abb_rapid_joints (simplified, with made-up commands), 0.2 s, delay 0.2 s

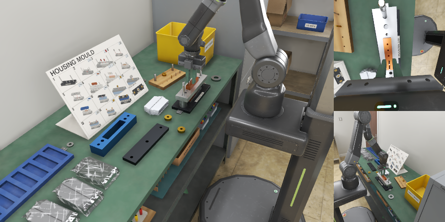R joints -5 30 117 1 33 -85, 388 -36 105, 0 1 -100, -100 1 0, 16. Torso joints 519. Base. Camera -60 1014 761, 39 -71 -59, -88 -47 -2
MoveAbsJ [-4.8,29.7,117.4,0.7,32.8,-85.2], v10, fine, tool0;
g_MoveTo 16.4;
Set_torso [519.5];
Set_base [0.0,0.0,0.0];

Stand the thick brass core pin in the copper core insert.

MoveAbsJ [-4.4,27.3,116.3,0.6,36.2,-85.5], v80, fine, tool0;
